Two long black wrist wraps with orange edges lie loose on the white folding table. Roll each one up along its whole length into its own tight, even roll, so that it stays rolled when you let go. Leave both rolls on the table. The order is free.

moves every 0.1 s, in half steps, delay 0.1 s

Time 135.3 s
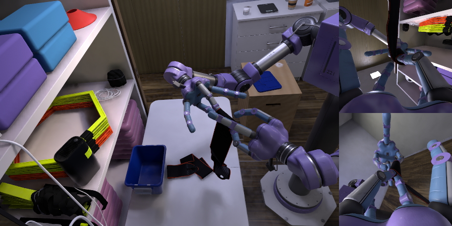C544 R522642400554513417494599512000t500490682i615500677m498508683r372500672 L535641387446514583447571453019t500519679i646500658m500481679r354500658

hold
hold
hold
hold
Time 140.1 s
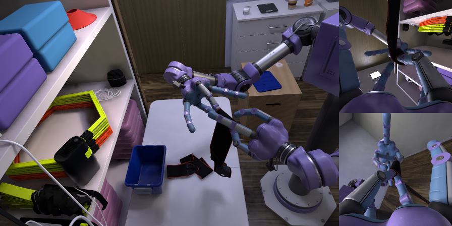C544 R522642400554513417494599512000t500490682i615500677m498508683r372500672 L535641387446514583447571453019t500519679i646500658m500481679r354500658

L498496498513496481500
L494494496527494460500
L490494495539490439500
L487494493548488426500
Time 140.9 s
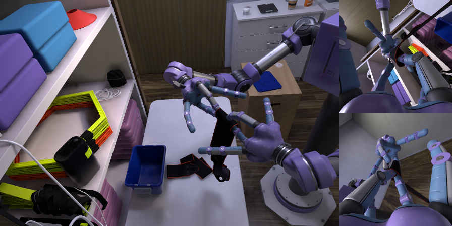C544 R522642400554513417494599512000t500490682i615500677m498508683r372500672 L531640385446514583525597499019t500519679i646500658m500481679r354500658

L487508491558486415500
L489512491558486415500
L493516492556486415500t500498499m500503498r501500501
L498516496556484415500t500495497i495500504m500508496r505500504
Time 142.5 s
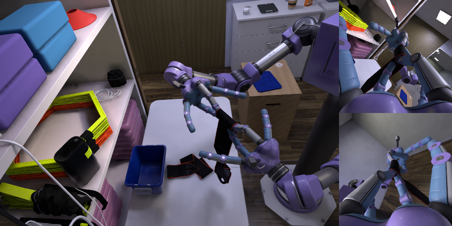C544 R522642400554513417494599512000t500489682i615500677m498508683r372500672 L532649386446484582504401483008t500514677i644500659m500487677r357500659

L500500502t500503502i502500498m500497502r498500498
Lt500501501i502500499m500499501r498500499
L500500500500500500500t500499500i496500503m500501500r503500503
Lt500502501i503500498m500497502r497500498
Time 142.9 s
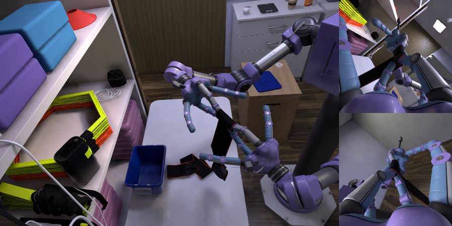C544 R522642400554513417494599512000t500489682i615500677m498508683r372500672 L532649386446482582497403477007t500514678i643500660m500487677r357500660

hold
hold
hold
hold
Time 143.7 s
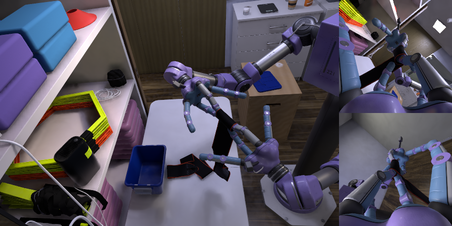C544 R522642400554513417494599512000t500489682i615500677m498508683r372500672 L532649386446482582497403477012t500516679i645500659m500484679r355500659

hold
hold
hold
hold
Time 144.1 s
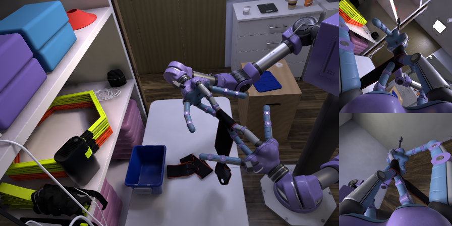C544 R522642400554513417494599512000t500489682i615500677m498508683r372500672 L532649386446482582497403477013t500516679i645500659m500484679r355500659

hold
hold
hold
hold
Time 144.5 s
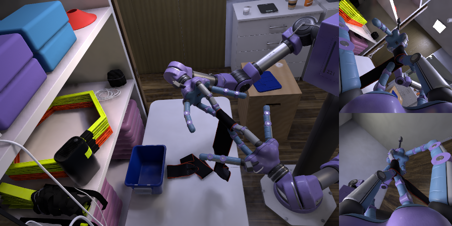C544 R522642400554513417494599512000t500489682i615500677m498508683r372500672 L532649386446482582497403477013t500516679i645500659m500484679r355500659

hold
hold
hold
hold
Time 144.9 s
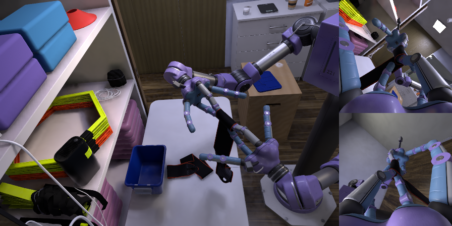C544 R522642400554513417494599512000t500489682i615500677m498508683r372500672 L532649386446482582497403477013t500516679i645500659m500484679r355500659

hold
hold
hold
hold
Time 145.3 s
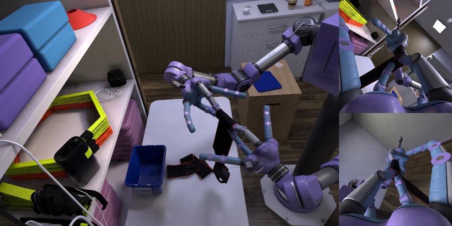C544 R522642400554513417494599512000t500489682i615500677m498508683r372500672 L532649386446482582497403477013t500516679i645500659m500484679r355500659

hold
hold
hold
hold
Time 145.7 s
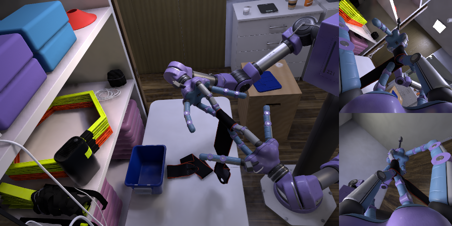C544 R522642400554513417494599512000t500489682i615500677m498508683r372500672 L532649386446482582497403477013t500516679i645500659m500484679r355500659

hold
hold
hold
hold
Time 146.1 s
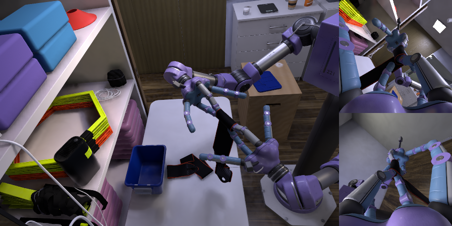C544 R522642400554513417494599512000t500489682i615500677m498508683r372500672 L532649386446482582497403477013t500516679i645500659m500484679r355500659

hold
hold
hold
hold
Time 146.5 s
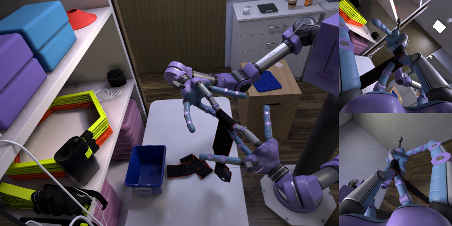C544 R522642400554513417494599512000t500489682i615500677m498508683r372500672 L532649386446482582497403477013t500516679i645500659m500484679r355500659

hold
hold
L502498498t500495500m500504500
L502496496
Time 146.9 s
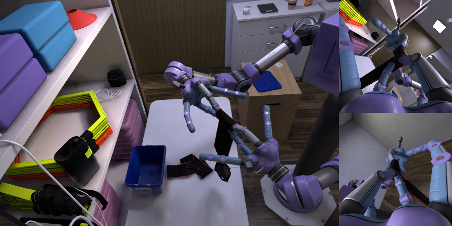C544 R522642400554513417494599512000t500489682i615500677m498508683r372500672 L532649386446482582497403477013t500516679i645500659m500484679r355500659

L502494496t500495500m500505500
L502496496t500495500m500505500
L502496496t500495500m500505500
L502496496t500495500m500506500
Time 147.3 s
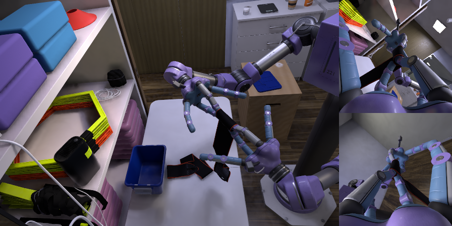C544 R522642400554513417494599512000t500489682i615500677m498508683r372500672 L533648385446483582496403477001t500510679i645500659m500489679r355500659

Lt500493500m500508501
Lt500492500m500509500
Lt500492498m500509497r499500499
Lt500490494i499500501m500515493r501500501
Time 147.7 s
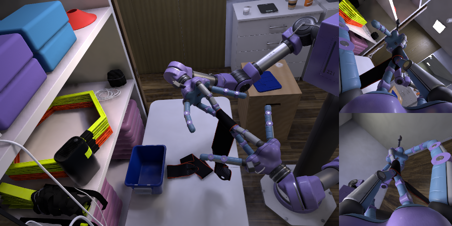C544 R522642400554513417494599512000t500489682i615500677m498508683r372500672 L533648384446483582496403477000t500508683i645500659m500490684r355500659

Lt500485492i494500505m500520490r506500505
Li490500508r509500508
Lr509500507
Li492500506r508500506
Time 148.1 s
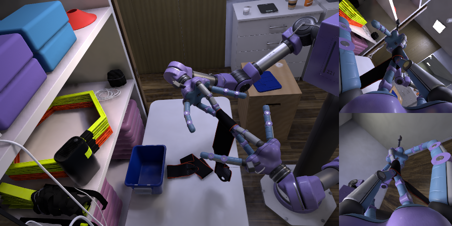C544 R522642400554513417494599512000t500489682i615500677m498508683r372500672 L533648384446482582497403477000t500510683i638500664m500492683r361500664

Li492500506r506500505
Li492500505r503500502
hold
Li498500501r502500501
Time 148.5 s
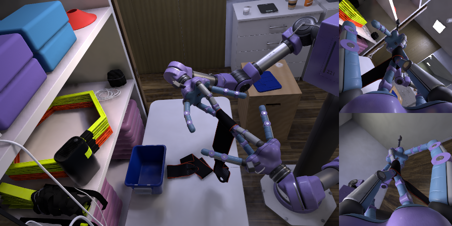C544 R522642400554513417494599512000t500489682i615500677m498508683r372500672 L533648384446482582497403477000t500509683i630500670m500492683r370500671

Li495500503r502500501
Li494500503r503500501
Li495500503r504500502
Li497500501r505500503
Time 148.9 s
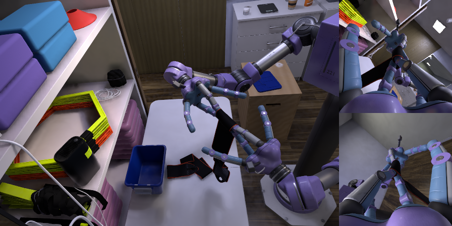C544 R522642400554513417494599512000t500489682i615500677m498508683r372500672 L533648384446482582497403477000t500509683i624500674m500492683r373500672

Li497500501r506500503
hold
Li496500502
Li496500502r503500501
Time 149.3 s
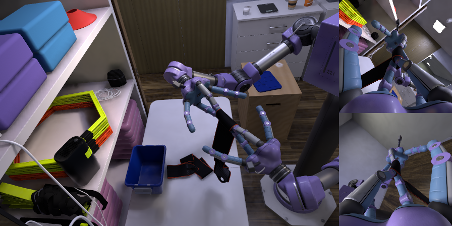C544 R522642400554513417494599512000t500489682i615500677m498508683r372500672 L533648384446482582497403477000t500509683i619500676m500492683r380500676

Lr503500501
Lr503500501
Li499500500r502500501
hold
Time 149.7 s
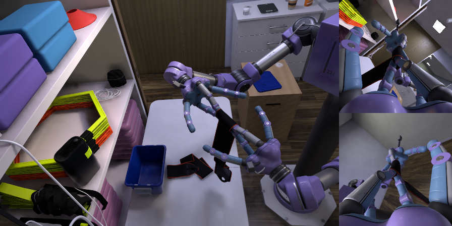C544 R522642400554513417494599512000t500489682i615500677m498508683r372500672 L533648384446482582497403477000t500509683i616500677m500492683r384500677

hold
hold
hold
hold
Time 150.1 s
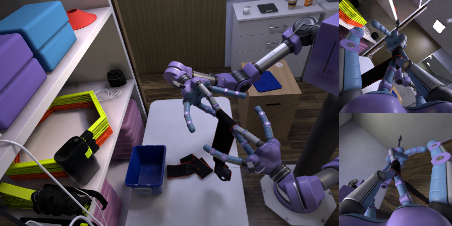C544 R522642400554513417494599512000t500489682i615500677m498508683r372500672 L533648384446482582497403477000t500509683i615500677m500492683r384500677

hold
hold
hold
hold
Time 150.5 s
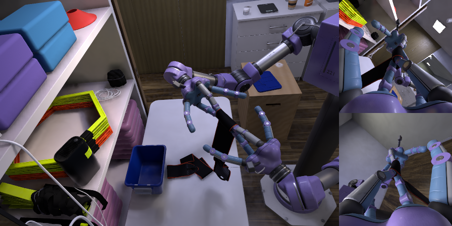C544 R522642400554513417494599512000t500489682i615500677m498508683r372500672 L533648384446482582497403477000t500509683i615500677m500492683r384500677

hold
hold
hold
hold
hold
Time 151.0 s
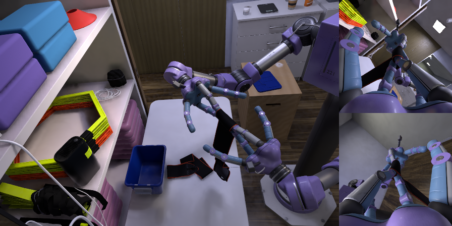C544 R522642400554513417494599512000t500489682i615500677m498508683r372500672 L533648384446482582497403477000t500509683i615500677m500492683r384500677

hold
hold
hold
hold
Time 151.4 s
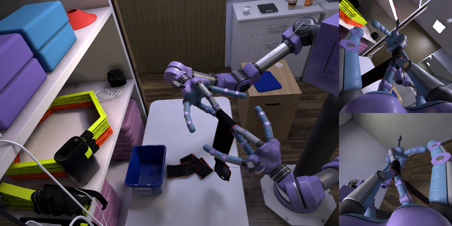C544 R522642400554513417494599512000t500489682i615500677m498508683r372500672 L533648384446482582497403477000t500509683i615500677m500492683r384500677

hold
hold
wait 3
Rt500512493i504500498m502484492r497500498
Rt500506495i516500491m502493495r491500493
